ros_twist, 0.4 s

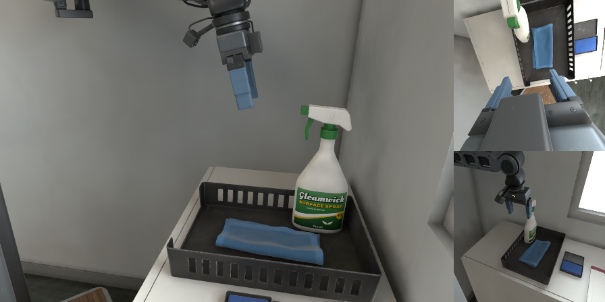R 558 -449 285, 18 -18 -97, -71 -70 0, 80. Camera 167 -933 410, 54 76 -36, 82 -57 2

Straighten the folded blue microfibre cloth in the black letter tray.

twist: {linear: {x: -0.114, y: 0.076, z: -0.191}, angular: {x: 0.21, y: 0.23, z: 0.00}}
gripper: {position: 0.080}
